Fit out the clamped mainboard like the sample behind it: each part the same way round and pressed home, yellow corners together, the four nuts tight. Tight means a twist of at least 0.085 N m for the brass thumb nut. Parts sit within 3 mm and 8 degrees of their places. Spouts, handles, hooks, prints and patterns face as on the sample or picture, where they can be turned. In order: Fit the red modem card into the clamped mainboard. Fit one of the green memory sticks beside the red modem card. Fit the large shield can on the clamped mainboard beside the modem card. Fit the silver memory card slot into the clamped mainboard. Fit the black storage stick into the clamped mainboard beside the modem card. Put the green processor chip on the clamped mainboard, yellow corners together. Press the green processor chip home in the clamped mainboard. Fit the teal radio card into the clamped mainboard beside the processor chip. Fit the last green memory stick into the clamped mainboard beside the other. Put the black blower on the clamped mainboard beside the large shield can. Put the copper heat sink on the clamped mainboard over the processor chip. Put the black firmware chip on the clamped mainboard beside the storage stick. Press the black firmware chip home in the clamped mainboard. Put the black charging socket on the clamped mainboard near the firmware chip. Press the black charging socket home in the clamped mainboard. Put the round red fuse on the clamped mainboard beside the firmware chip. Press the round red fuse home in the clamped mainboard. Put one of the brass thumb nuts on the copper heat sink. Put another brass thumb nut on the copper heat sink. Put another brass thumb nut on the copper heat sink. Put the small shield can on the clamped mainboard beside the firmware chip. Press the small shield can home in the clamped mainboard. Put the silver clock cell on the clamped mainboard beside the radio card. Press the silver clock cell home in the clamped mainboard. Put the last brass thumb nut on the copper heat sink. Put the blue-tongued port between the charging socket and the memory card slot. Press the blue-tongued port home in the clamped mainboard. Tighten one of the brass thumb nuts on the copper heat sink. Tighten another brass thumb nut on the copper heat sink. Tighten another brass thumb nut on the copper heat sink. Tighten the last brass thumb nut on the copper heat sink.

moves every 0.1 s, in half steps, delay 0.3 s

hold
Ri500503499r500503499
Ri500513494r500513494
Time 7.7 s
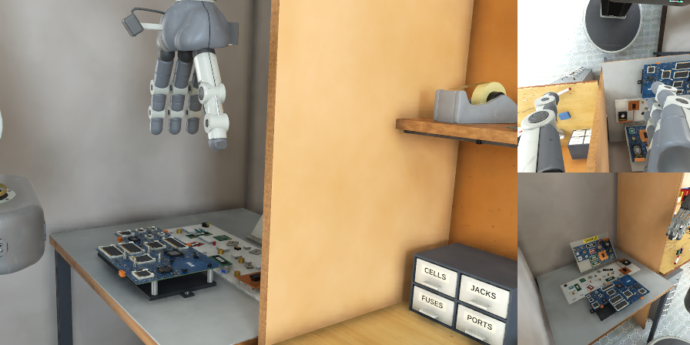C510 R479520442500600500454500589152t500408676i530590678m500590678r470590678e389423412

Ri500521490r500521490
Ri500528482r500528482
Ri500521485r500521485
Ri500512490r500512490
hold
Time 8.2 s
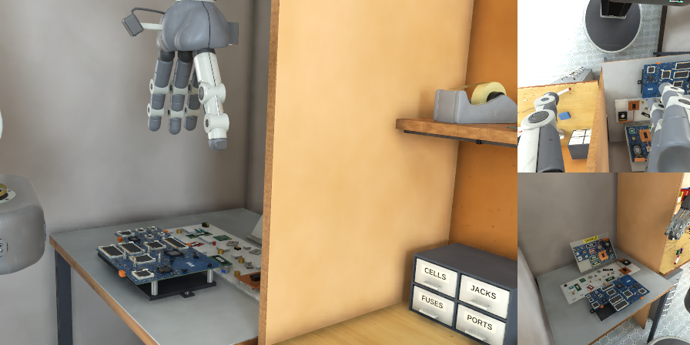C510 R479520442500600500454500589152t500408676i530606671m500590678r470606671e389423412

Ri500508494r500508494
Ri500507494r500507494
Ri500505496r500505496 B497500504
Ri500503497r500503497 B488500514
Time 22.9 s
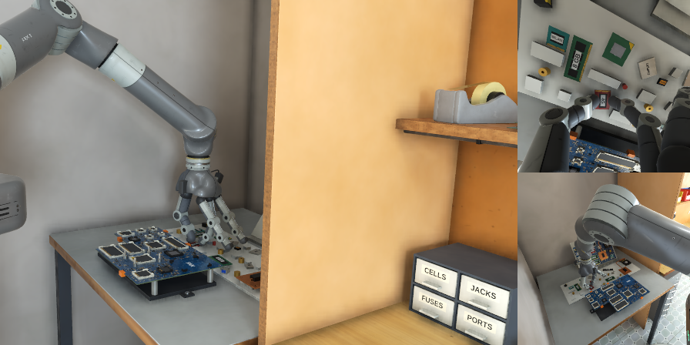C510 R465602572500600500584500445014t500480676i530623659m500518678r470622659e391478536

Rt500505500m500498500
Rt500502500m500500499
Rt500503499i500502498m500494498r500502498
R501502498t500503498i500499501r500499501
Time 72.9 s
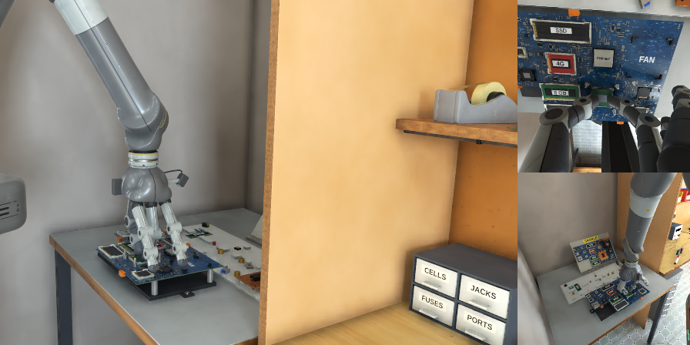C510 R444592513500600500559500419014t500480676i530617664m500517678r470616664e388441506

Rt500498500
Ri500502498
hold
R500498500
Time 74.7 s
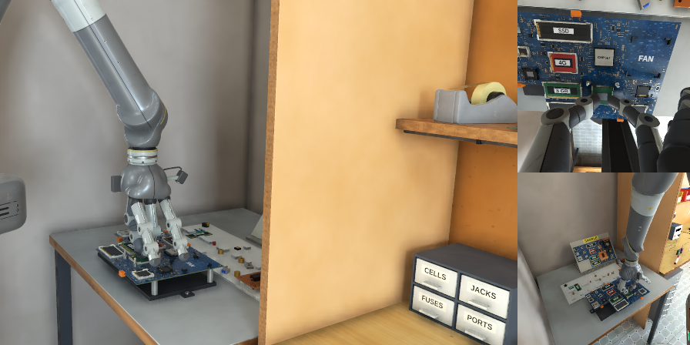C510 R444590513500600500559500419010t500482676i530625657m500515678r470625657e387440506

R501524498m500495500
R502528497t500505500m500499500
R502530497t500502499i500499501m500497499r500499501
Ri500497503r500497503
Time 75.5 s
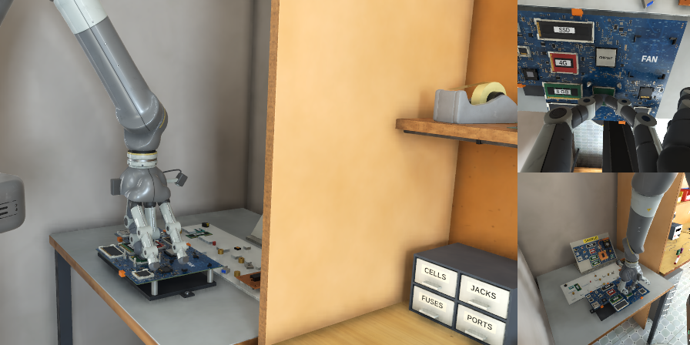C510 R443591514499600501559502419003t500486675i530624658m500512678r470624657e389441506

R501502498t500498501i500503497m500502501r500503497
R501496498t500497501i500502498m500505501r500503497
R503490499t500496501i500503497r500503497
R503482507498494499500t500497500i500503497r500506494
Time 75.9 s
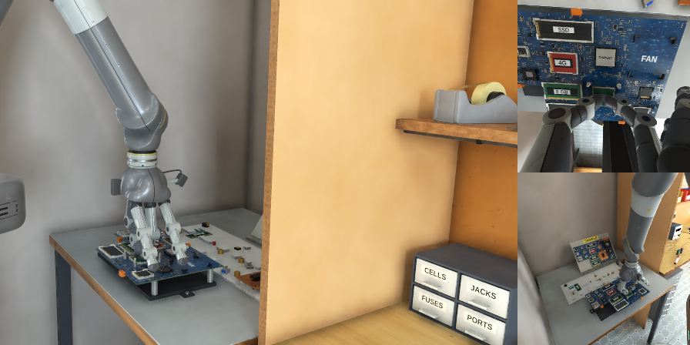C510 R443591514499600501559501419003t500485675i530622660m500511678r470621660e388441506

R504478517498482499500i500503497r500503497
R508482543500460500500i500503497r500506495
R514490571500438500500i500507494
R519496591500418500500r500504497
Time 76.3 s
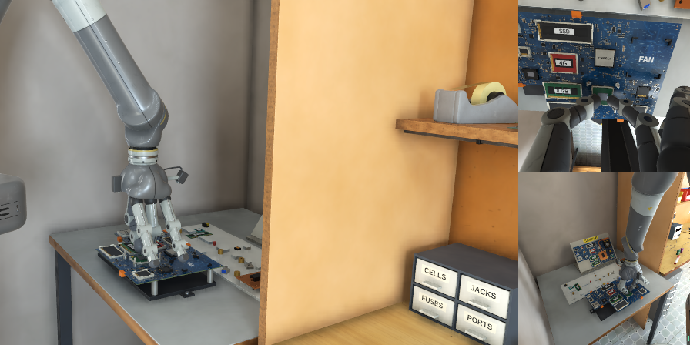C510 R444589514500600500560500420010t500482676i530619662m500516678r470619662e387440505

R520500601500406500500r500503497
R520502598500400500500
R519506596502398501500
R521506592502398501500
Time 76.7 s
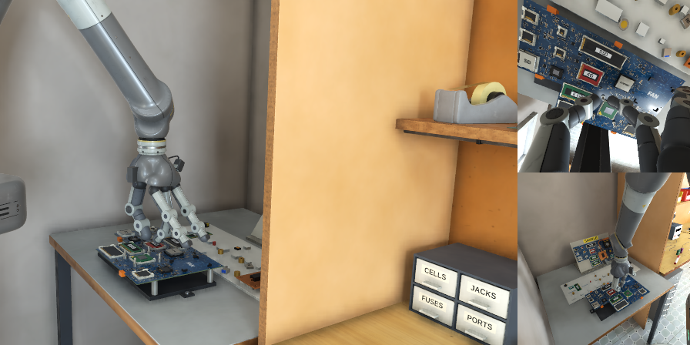C510 R446587528500600499589500454011t500481676i530622660m500516679r470623658e388441506

R521506590502400501500
R518508590503400499500
R518510590503398499500
R518510590502398501500e539540525
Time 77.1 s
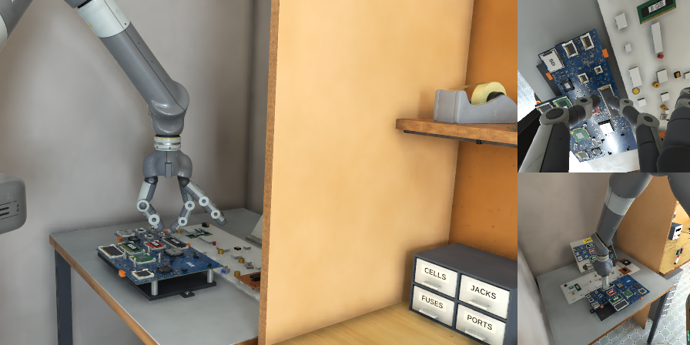C510 R451588549500600499595500530012t500481676i530625657m500516679r470624657e396446511

R519510591502400501500
R520514594501400498500
R521516597503400499500
R519518596503404499500
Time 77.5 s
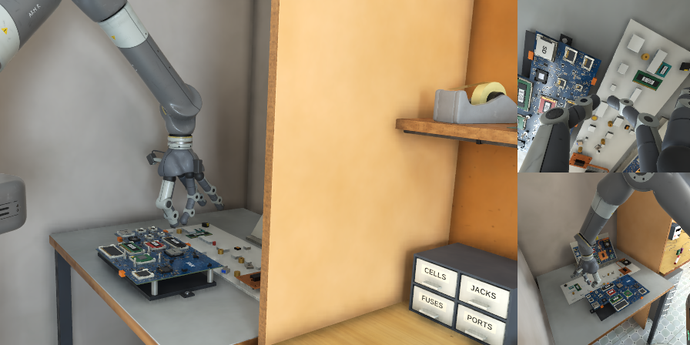C510 R455590572500600499538501593012t500481676i530625657m500516679r470624657e407457518

R519518591503412499500
R514516574503432499500
R511514553501456498500
R505506525501478498500
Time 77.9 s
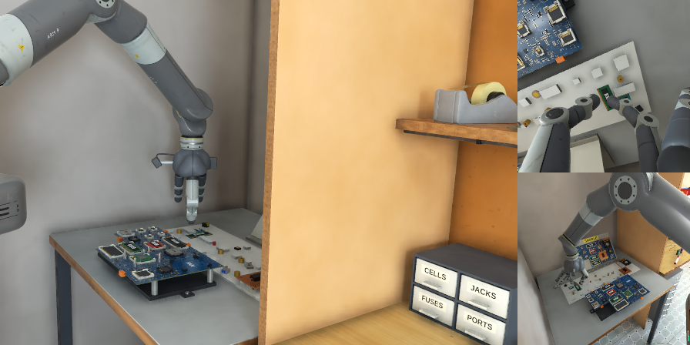C510 R459593591500600500473500596012t500481676i530625657m500516679r470624657e415467523

R500502507
hold
hold
R501512498500502500500
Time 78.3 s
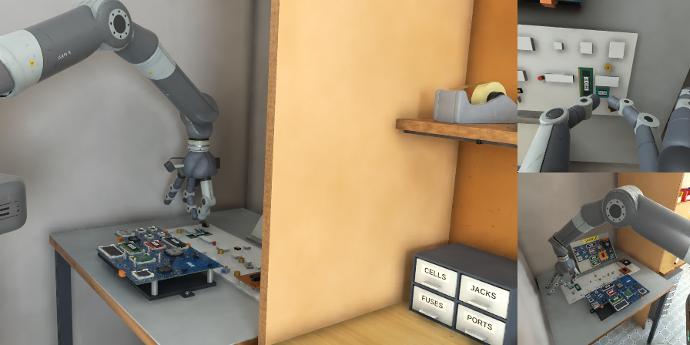C510 R461596603500600499439501580012t500481676i530625657m500516679r470624657e419479527

R501524498
R503528499500502500500
R502524501
R500516500
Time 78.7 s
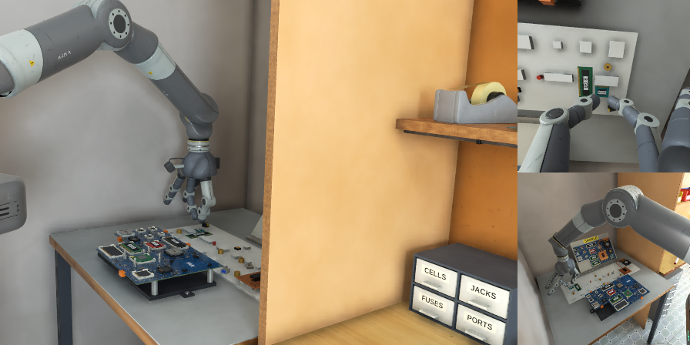C510 R462596602500600500440500580012t500481676i530625657m500516679r470624657e420479527

R498510499
R500506500
hold
hold
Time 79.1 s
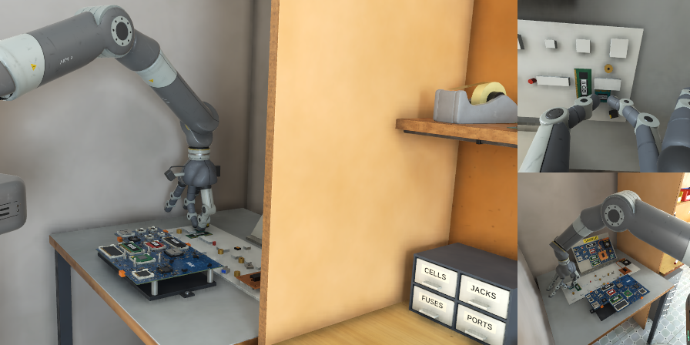C510 R462602602500600500440500580012t500481676i530625657m500516679r470624657e420482528

hold
Rt500505500m500494499
hold
Rm500494500
Rt500501500m500498500
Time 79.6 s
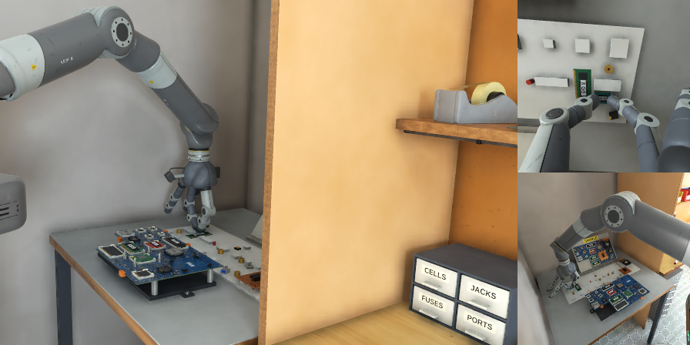C510 R462602602500600500440500580011t500481676i530625657m500516678r470624657e420482528

Rt500502499i500498502m500495498r500496503
Ri500495504r500493506
Ri500494505r500493506
Ri500495504r500493505
Ri500494505r500493505
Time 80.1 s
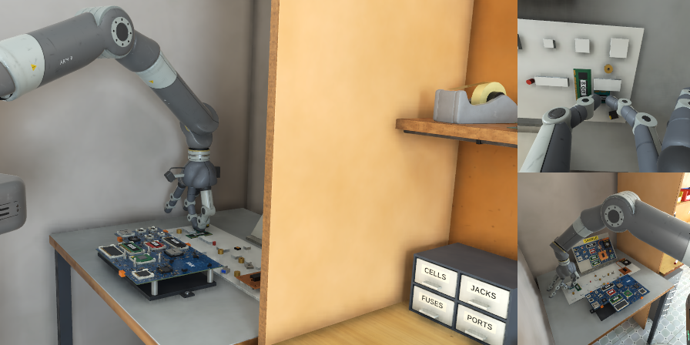C510 R462602603500600500440500580007t500483676i530624658m500513679r470622659e420482528

hold
Ri500495504r500496503
R498492499i500499501
R499476497
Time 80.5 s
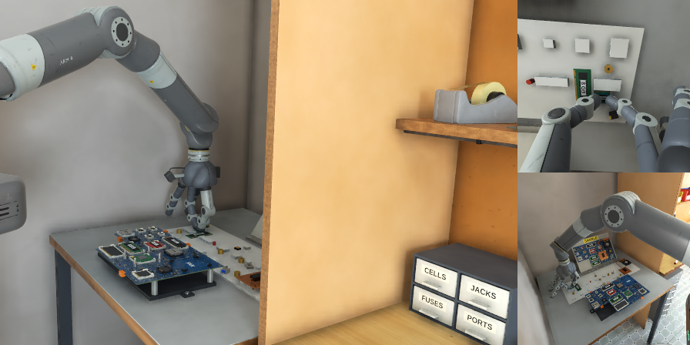C510 R462602603500600500440500580007t500483676i530617663m500513678r470614665e420482528

R498456484
R494442458i500501499
R490442427
R487452399
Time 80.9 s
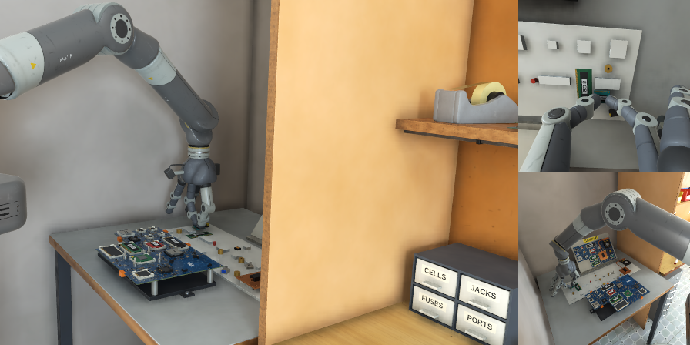C510 R462599602500600500440500580007t500483676i530615665m500513678r470611667e420481528

R486464381
R485476376499502502500
R483484375e485430435
R482490374e483440439
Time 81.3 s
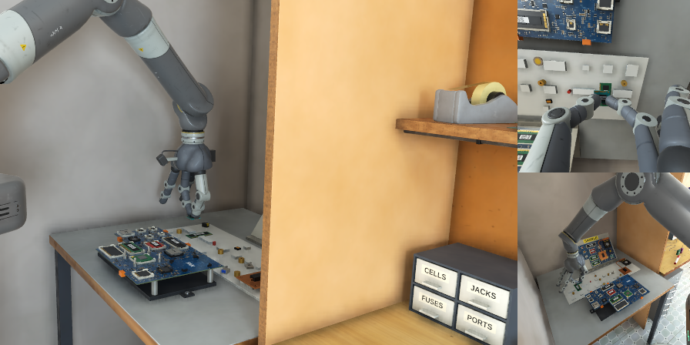C510 R459587584501600501440500580007t500483676i530613667m500513678r470611668e418462517

R483494372
R485498373
R486500374
R485502373
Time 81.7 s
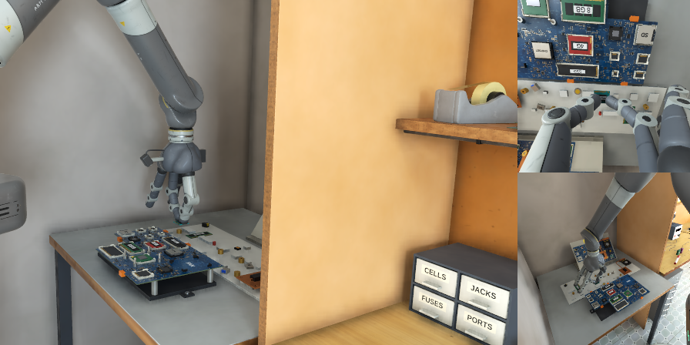C510 R456584556500600501441499581007t500483676i530613667m500513678r470611668e414446502

R485504373
R483506375
R484508378
R486508381
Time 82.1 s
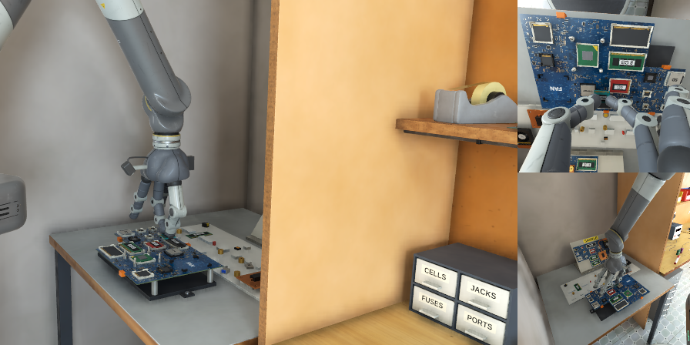C510 R452584528500600501441499581007t500483676i530613667m500513678r470611668e412436487

R489506400
R490504427
R493504455
R498502482
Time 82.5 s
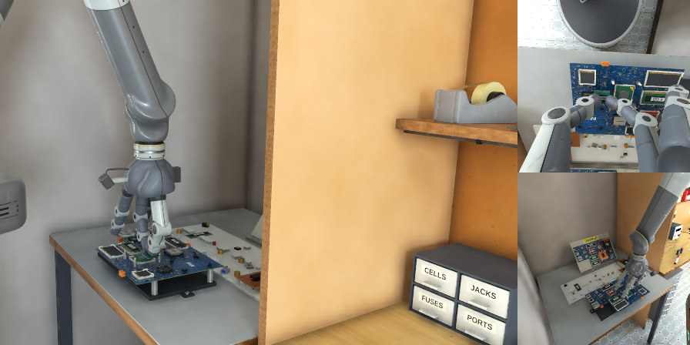C510 R449586502500600501441499581007t500483676i530613667m500513678r470611668e411430474

hold
hold
hold
R499508502500502500500
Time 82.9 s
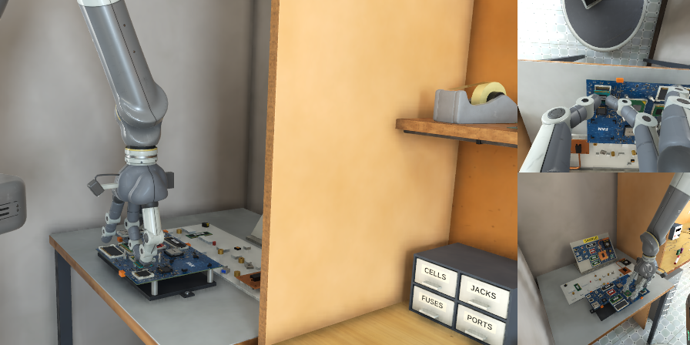C510 R448586494500600501441499581007t500483676i530613667m500513678r470611668e410429469

R499516502
R499518502
R500516500
R500512500
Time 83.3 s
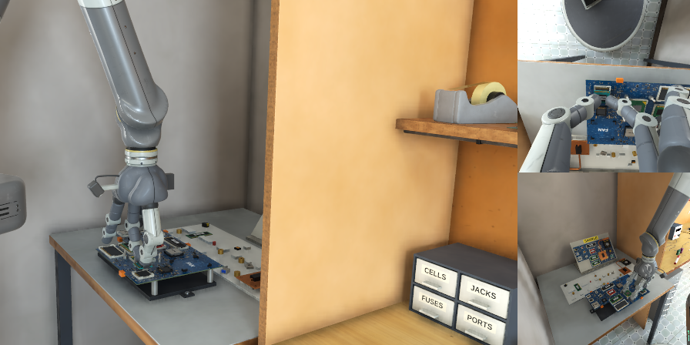C510 R448588494500600500442500581007t500483676i530613667m500513678r470611668e411429470

R500508500
R500508500
R500510500
R500514500
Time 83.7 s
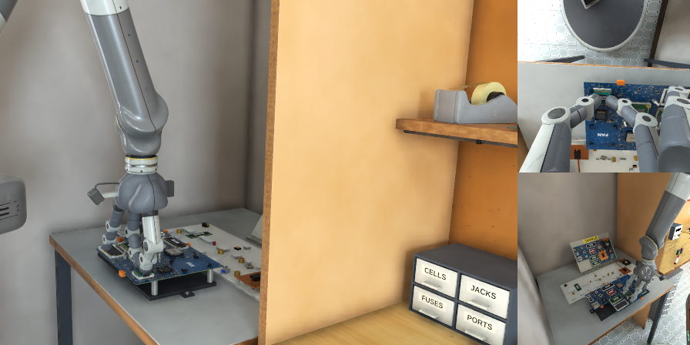C510 R448591494500600500442500581007t500483676i530613667m500513678r470611668e414431473

R500520500
R500524500
R500526500499500502500
R500528500
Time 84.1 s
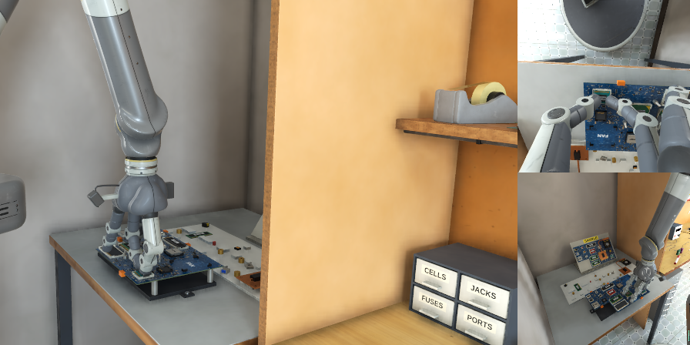C510 R448592494500600500442500581007t500483676i530613667m500514678r470611668e415432473

hold
hold
R500514500t500502500i500505496m500495499r500501499
R500504500t500500501i500509493m500499500r500506496
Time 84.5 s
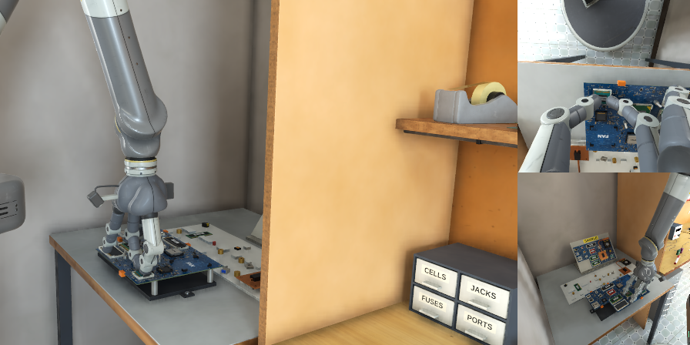C510 R448592494501600500442501581007t500484675i530613667m500514677r470611668e415432474

R500500500t500498500m500502500r500512491
R500494500t500497500i500506495m500504500r500512491
R501482506t500496500i500505496r500509493
R502472518i500505496
R508474550t500499500
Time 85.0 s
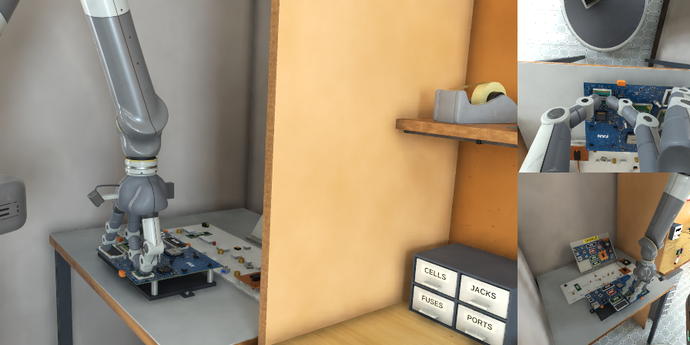C510 R448592494500600500442500581007t500483675i530618663m500514678r470616664e414432473

R516482582
R522490610
R522496624500498500500i500502498e509526563
R523502627e512532570
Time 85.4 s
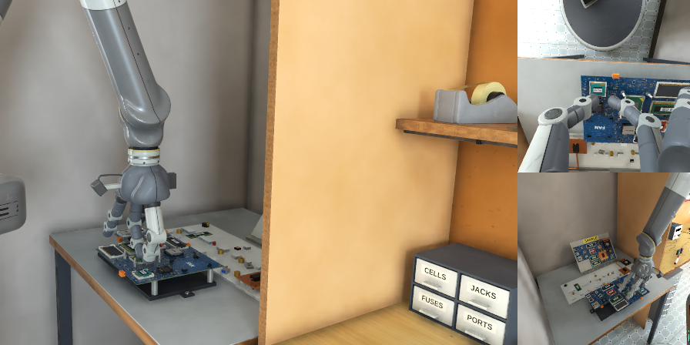C510 R449587499500600500442500581015t500480676i530624658m500518678r470624657e411430473

R524506628e516538567
R524508628e519544567
R523510630i500503497e518548569
R523512627503498499500e518552569
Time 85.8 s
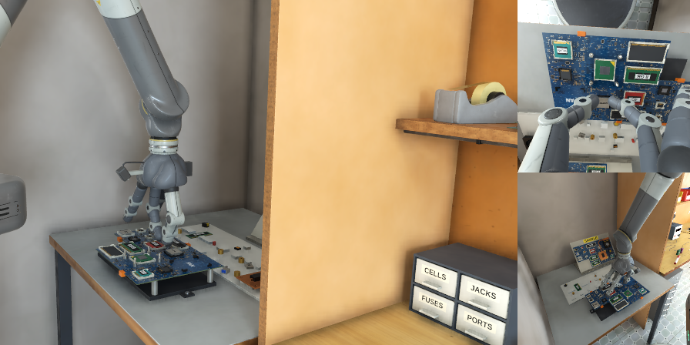C510 R454586528500600499441501581015t500480676i530623659m500518678r470624658e414438490

R523514627
R525518626
R524520625
R523522620501498498500
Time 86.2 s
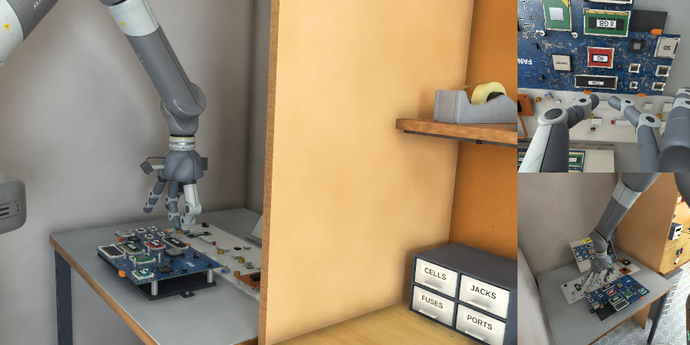C510 R459588553500600499441500580015t500480676i530623659m500518678r470624658e417446501

R522522612
R517522587503498499500
R512518558
R508508529
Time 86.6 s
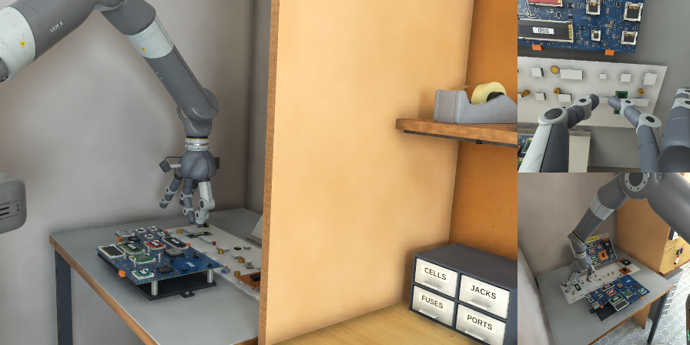C510 R464592581500600499440501580015t500480676i530622659m500518678r470624658e420462516

hold
hold
hold
hold
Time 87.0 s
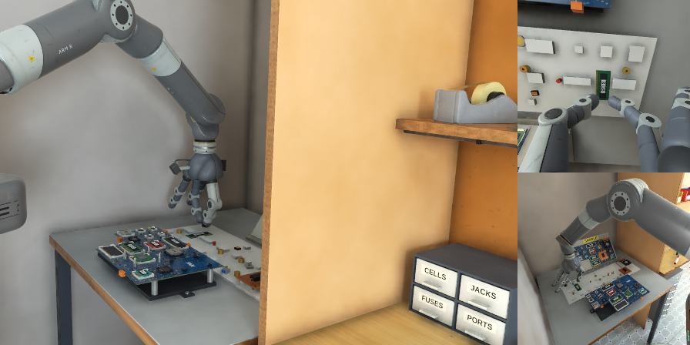C510 R466596595500600499439500580015t500480676i530622659m500518678r470624658e422475524

hold
R502512501
R502524501
R501528498
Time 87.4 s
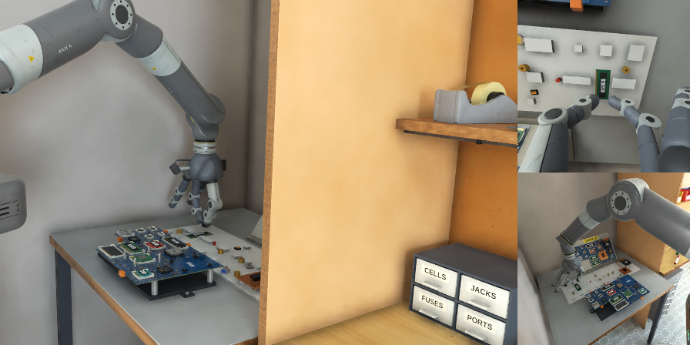C510 R466595595500600500439500580015t500480676i530622659m500518678r470624658e422474523

R501524498
R500518500
R500512500
R500504500
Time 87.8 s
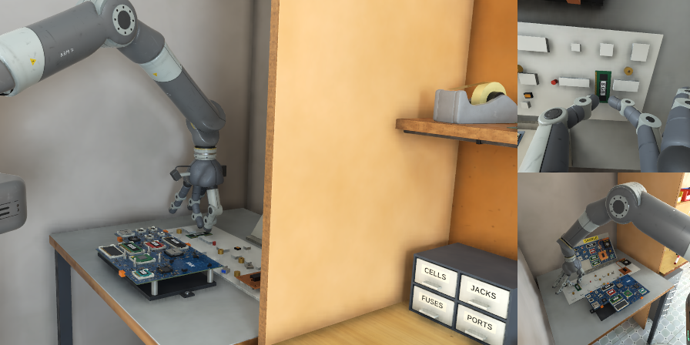C510 R466601595500600500439500580015t500480676i530622659m500518678r470624658e423477525

hold
R500500500
hold
Rt500503500i500502498m500497500
Rt500504500m500496500
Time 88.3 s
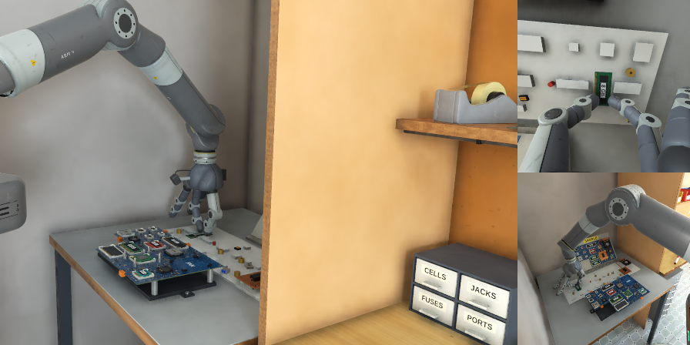C510 R467602595500600500439500580015t500480675i530622659m500518678r470624658e423478525

hold
Rt500504500m500496500
Rt500504500m500495500
Rt500504500m500501500
Rt500501500m500497499
Rt500502499i500500499m500495498r500497502
